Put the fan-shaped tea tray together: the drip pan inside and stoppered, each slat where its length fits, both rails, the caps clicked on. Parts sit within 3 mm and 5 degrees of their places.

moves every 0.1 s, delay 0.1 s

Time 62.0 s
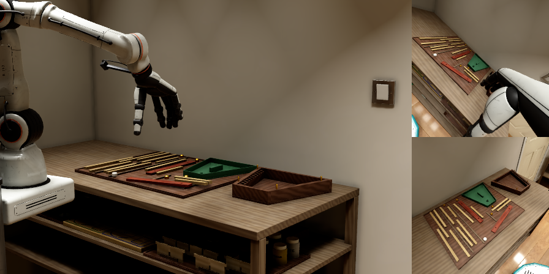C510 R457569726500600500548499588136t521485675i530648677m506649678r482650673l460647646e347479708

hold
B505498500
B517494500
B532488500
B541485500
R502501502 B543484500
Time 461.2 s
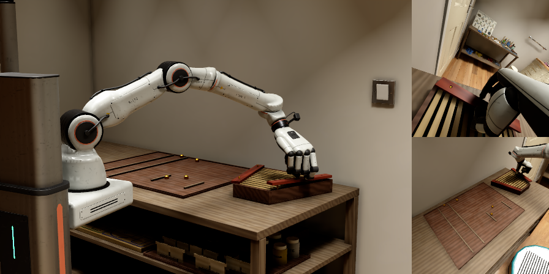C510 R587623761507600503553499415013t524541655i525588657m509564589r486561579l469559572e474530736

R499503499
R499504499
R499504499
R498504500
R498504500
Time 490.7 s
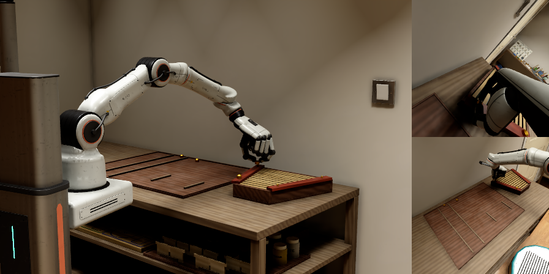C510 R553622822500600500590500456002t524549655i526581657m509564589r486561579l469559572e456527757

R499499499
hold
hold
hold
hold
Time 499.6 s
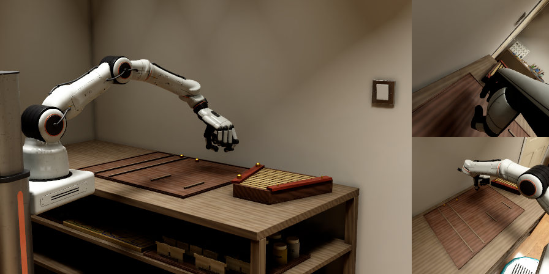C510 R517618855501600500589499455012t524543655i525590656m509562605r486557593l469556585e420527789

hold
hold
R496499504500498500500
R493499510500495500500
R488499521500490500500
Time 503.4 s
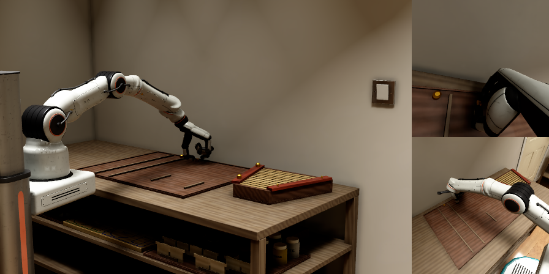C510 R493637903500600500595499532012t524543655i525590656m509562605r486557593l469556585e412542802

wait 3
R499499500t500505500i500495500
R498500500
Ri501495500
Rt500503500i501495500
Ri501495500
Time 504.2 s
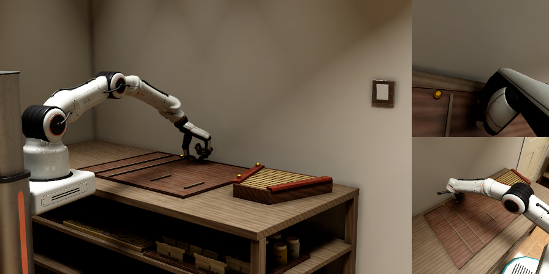C510 R492637903500600500595500532005t524548655i525586657m509562605r486557593l469556585e411542802

Rt500503500i500495500
Rt500503500i500495500
Rt500501499i500498499l501500499
Rt501503497i501497497m500500496r500501497l501500497
Rr500500496l501500496
Rt501505498i501495498m500500495r500500496
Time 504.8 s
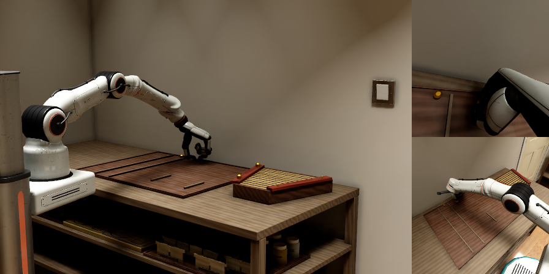C510 R492637903500600500595499532001t524549655i526581657m509562604r486557593l470556584e411542802

Rm500500495r500500496l500501496
Rt500504499i500496499r500500496
Ri500497499m500500496r500501496l500501497
Rr499502498
hold
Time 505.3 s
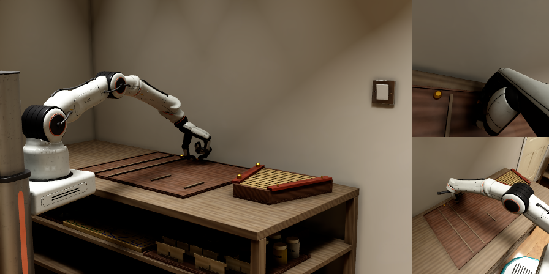C510 R492637903500600500595499532001t525549655i526581657m509562597r486557587l470557578e411542802

hold
hold
R500495499
R500490499
R502482495500501500500
R505476488500503500500
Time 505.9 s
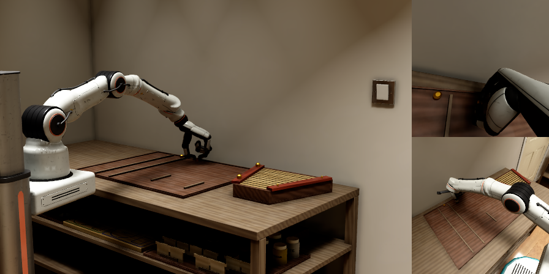C510 R492636903500600500595499532001t524549655i526581657m509562595r486559585l469557577e411541802

R510471478500505500500m500500501
R514471467500507500500
R518473459500509500500
R520478456500510501500i501496498m500501500
R521486454499511501500t500504498m500501499r500501499l501500499
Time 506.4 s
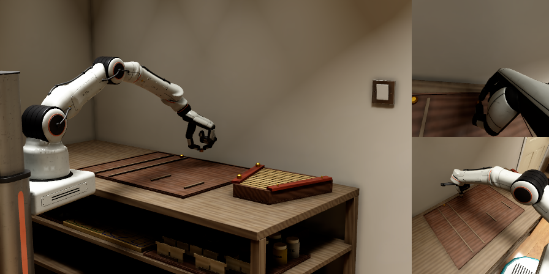C510 R498622889501600501598499521001t524549655i526581657m509562596r486559585l469557577e412526795

R521492452499512500500t500505498i501495498m500501497r500501498l500501498
R521497452499512500500m500501496r500501497l500501497
R522498451499511500500t501506497i501494497m500500496r500501497l500501497
R522500452499511500500m500501497r500501497
R522499452499511500500l500501498
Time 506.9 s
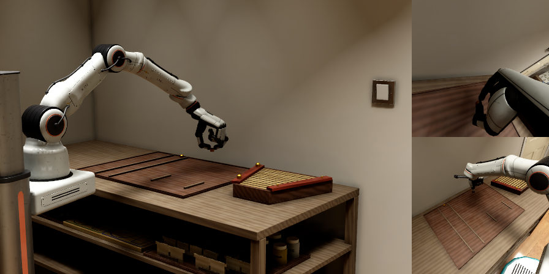C510 R510618864500600501600500500002t524549655i526581657m509563592r486560582l469558574e414516784

R521499453499511500500m500501498r499501498
R521499452499512500500
R521500452499512500500
R521499452499511500500
R521498453499511500500
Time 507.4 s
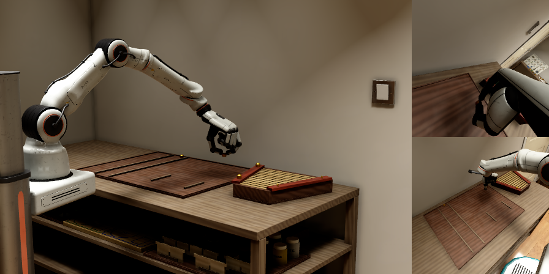C510 R522618838500600501598500479002t524549655i526581657m509564589r485561580l468559572e419511776

R521499453499511500500t501505498
R521500453499511500500t501506498
R521499453499511500500
R521498453499512500500t500505498i500495497
R521499452499512500500t500504498m500499501
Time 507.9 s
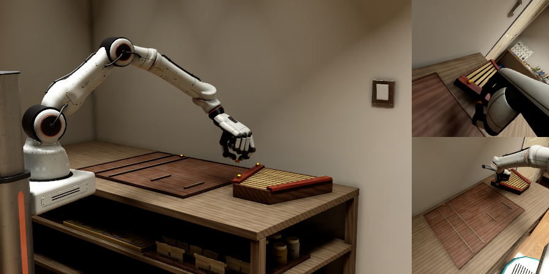C510 R534618812500600501591501459002t525549655i526581657m509564589r485561580l468559572e424510768

R521499453499511499500i501496498m500499503r500500502l501499502
R520499453499511499500r500499502
R520498453500511499500m500499503r500499503l501499503
R521498452500511500500
R521499453499511500500
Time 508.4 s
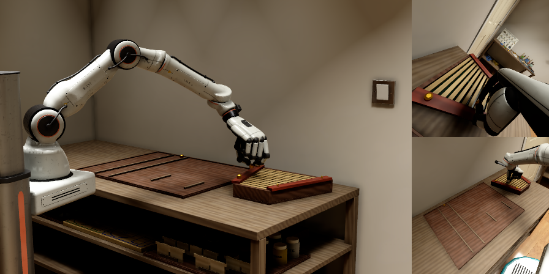C510 R546618786500600501580500440002t524549655i526581657m509563592r485560582l469558574e431512760

R521499454499512500500m500500502r500500501
R520499453499512499500
R520499453499511499500m500500501
R519498455499510499500t500503499i500497499
R518498460499510500500m500500501l501499501
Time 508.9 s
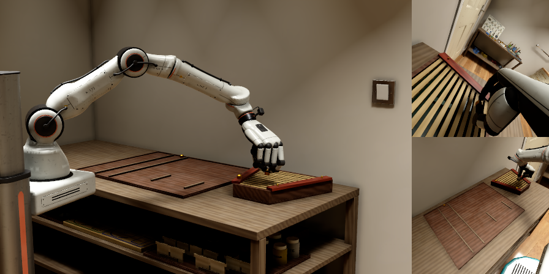C510 R557618761500600501565501424001t524549655i526581657m509562594r486560584l469558576e439519752

R513499469500508500500t501504498i501496498
R508501480500505499500
R503502490t501503499i501497498
R500504497t500503499r500499501
Rl501500501
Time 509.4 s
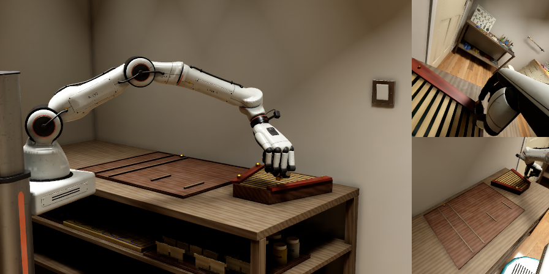C510 R564618746500600501556501417001t525549655i526581657m509562595r486559584l469557576e444526747

Rm500500501
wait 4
R498499499
R498499500
hold
R498498500
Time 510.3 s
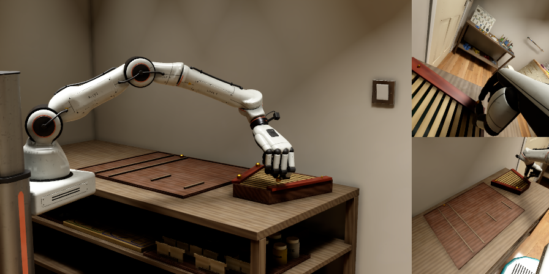C510 R564620746500600500556500417001t524549655i526581657m509562596r486559585l470557577e444526747

hold
hold
hold
R498500500
R497502500
R497503500
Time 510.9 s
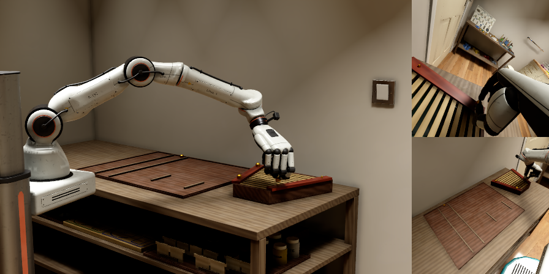C510 R564620746500600500556500417001t524549655i526581657m509562596r486559585l470557577e444526747

R498502500499501500500
R498503500
R498504500500500500500
R498505499
R499504499
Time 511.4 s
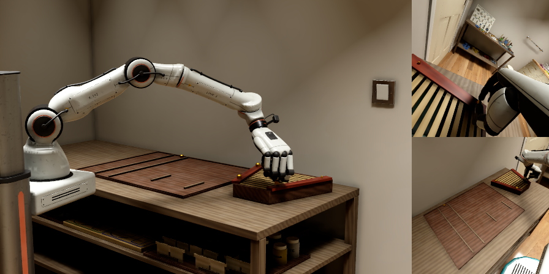C510 R563622746500600500555500417002t524549655i526581657m509562596r486559585l470557577e445527748

R499499500t501505498i500497499
R499497500i500496499m500500499r500501499l500501499
Rm500500498r500501498
Rm500501497l500501498
Rr500500498
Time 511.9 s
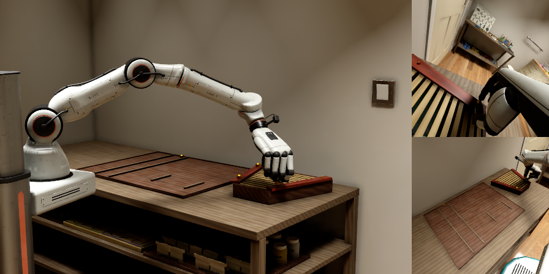C510 R563622746500600500555500417001t525549655i526581657m509562595r486560584l469558576e445527748

hold
Ri501496498
Rt500503498i500497498m500499501r500500501l501500501
R499500499m500499502l501499502
R499501500r500500502
R499501500m500500502
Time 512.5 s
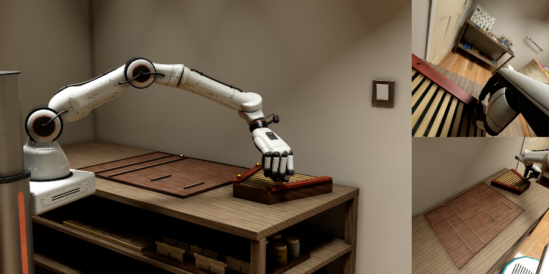C510 R563622746500600500555500417002t524549655i526581657m509562594r486559584l469558576e445527748

R499501501
R498501500
hold
R497500499i501496499
R498500499t501503499
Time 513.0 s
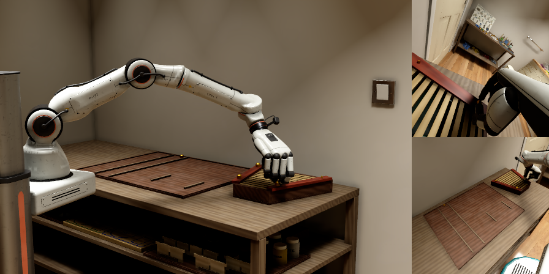C510 R563624746500600500555500417001t524549655i526581657m509562596r486559585l469557577e445527748

R499501499
R500501499t501504498m500500499
R500502500i500496498m500500498r500500498l500501499
Rt501506498i501495498m500501497r500501497l500501498
R499501500m500501496r500501496l500501497
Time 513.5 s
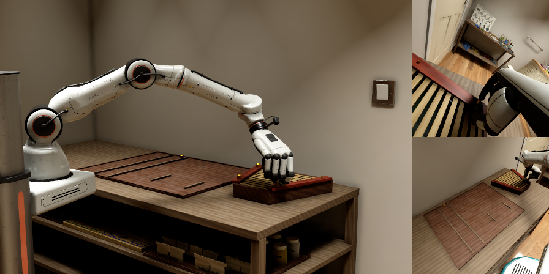C510 R563624746500600500555500417002t524548655i526581657m509562595r486559585l469557577e445528748

R498500500l500501497
Rm500501497r499501497
Ri500494498
hold
hold
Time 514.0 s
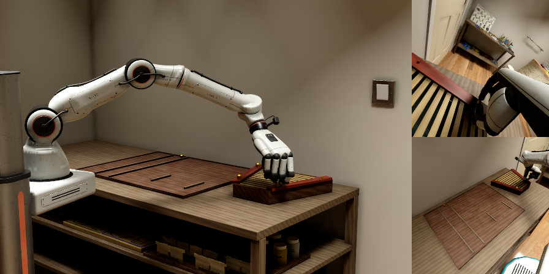C510 R563624746500600500555500417002t524549655i526581657m509564590r485561580l469559573e445528748

R498502500t501509496i501492496m500499501r500500501
R498503500t502516493i503486493m500499502l501499501
R498505500t503522489i504481488l501500501
R499508500i504480488m500500499l501500500
R499510500r500501499
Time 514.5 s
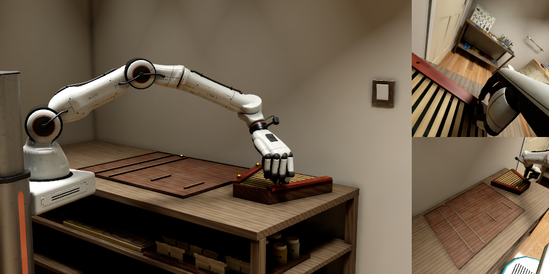C510 R563624746500600500555500417002t524549655i527581657m509563591r486561581l469559574e445528748

R499512500m500501498
R499513501l500501499
R499515501
R499517501
R499519501
R499521501
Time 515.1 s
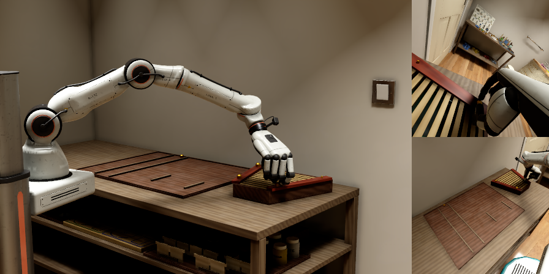C510 R563624746501600500555499417003t523548654i527581656m509564589r486561580l468560572e445528748

R499523501
R501501500500500500500
R500500501500500501500
hold
hold
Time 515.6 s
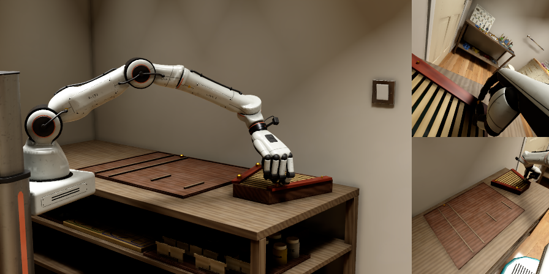C510 R563624746501600501555500417002t523548655i527580657m509564589r486561580l468560572e445527748

hold
hold
R499499500500500500500
hold
hold
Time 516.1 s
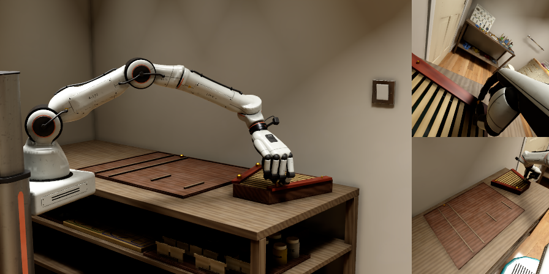C510 R563624746501600501555500417002t522549655i527580657m509564589r486561580l468560572e445527748

hold
R499498500
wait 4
Rt503513494i501488494
Rt500501500i500499500
Rt500499500i500501500
Rt500498500i500502500
Rt500497500i500503500
Rt500496500i500503500
R498500499t501494500i499508500m500498507r500500504l500500503
Rt502497499i498507499m500499508r500497508l501497507
